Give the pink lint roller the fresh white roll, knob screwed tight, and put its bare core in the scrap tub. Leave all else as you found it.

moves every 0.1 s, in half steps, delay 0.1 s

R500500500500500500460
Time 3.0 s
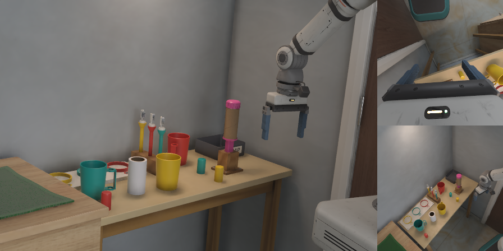C514 R575617687500600500409500458110e617498629

R500490500500504500500
R498476501500512500500
R492456509500526500500
R485438523500542500500
R472432541500556500500
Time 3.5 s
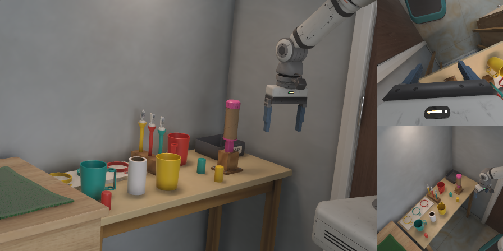C514 R574610688501600500404500472087e619498627

R458436563500564500500
R447448577498566501500
R443460585498564501500
R440470588500562500500
R440476591503558500500
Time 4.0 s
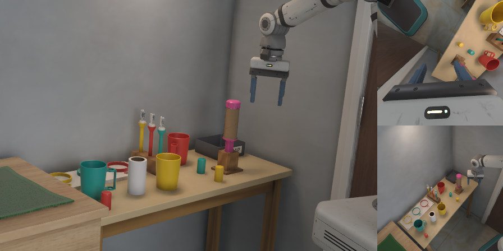C514 R561595707500600499405500530070e613501635

R438480592501556502500
R440482591501556502500
R442484587500554500500
R447484577500548500500
R457488561501538502500
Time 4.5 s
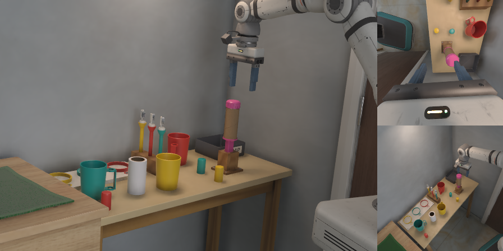C514 R544590733501600499435501576070e597521658

R472490541501526502500
R485492523503514500500
R495496509
hold
hold
